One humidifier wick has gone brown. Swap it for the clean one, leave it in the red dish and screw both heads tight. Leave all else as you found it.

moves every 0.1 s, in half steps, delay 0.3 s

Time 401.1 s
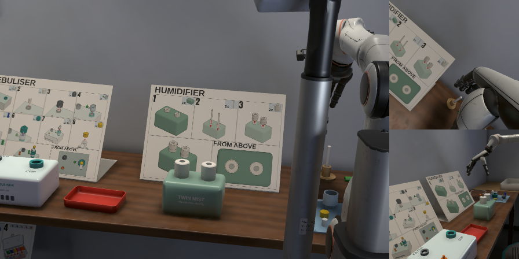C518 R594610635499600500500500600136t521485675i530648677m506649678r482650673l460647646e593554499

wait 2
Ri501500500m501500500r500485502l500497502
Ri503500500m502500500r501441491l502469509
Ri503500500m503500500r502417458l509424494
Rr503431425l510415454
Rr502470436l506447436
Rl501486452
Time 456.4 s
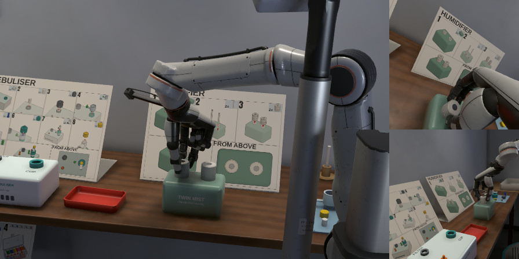C518 R500635606500600500547500588029t515540676i534588678m508592678r486561580l469559572e579554524

hold
Rt514537487
R500492500
R501490502
Rt515537487i495480493
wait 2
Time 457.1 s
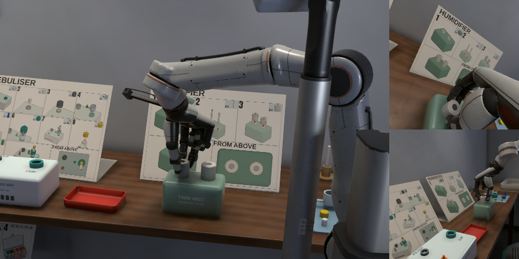C518 R500635606500600500547500588029t516540676i535589678m509592678r486561580l469559572e578555525

hold
hold
Rt514537486m499480491
R500492497498506501500
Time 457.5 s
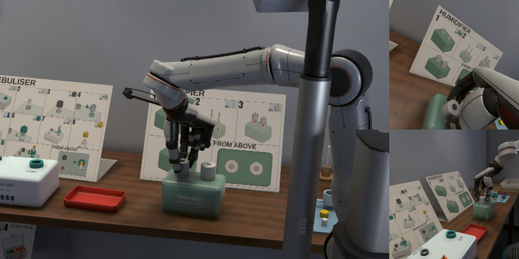C518 R500635607500600500547500588030t519540676i534590678m509591678r486561580l469559572e578555525

R500492497498516501500
R500492497501524502500
R500492497500526500500
R502492499500522500500
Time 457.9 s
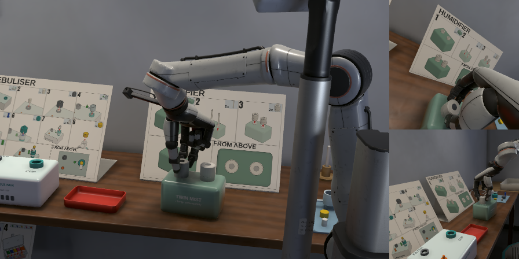C518 R500635607500600500549500587030t520540676i534590678m509591678r486561580l469559572e577555525

R502492499
hold
hold
hold
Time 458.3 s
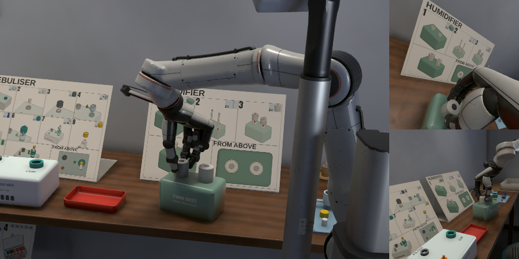C518 R500635607500600500562500579030t520540676i534590678m509591678r486561580l469559572e573556527

hold
hold
Rt512537487i496477492
Rt509528491i497483494m499486494
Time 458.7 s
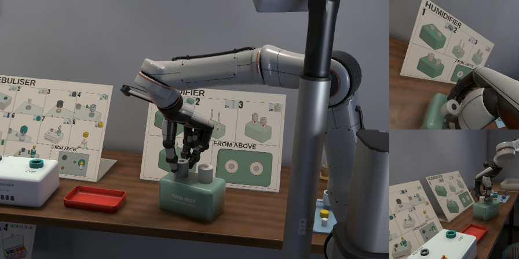C518 R500635607500600500562500579030t522540676i534590678m509591678r486561580l469559572e573556527

Rt503510498i499494498m500495498
Rt500499500i500501500m500501500
R502492499500500500500t500499500i500501500m500501500
R502494499500498500500t500499500i499501500m500501500
R502498499500496500500t500498500i499502500m500501500
R502500499500494500500t500495499i499507499m500505499r500499502l500499502
R502496499t500494500i500509499m500508499r500500505
R503492498500496500500t500497501i500506500m500506500r500498505l501497507
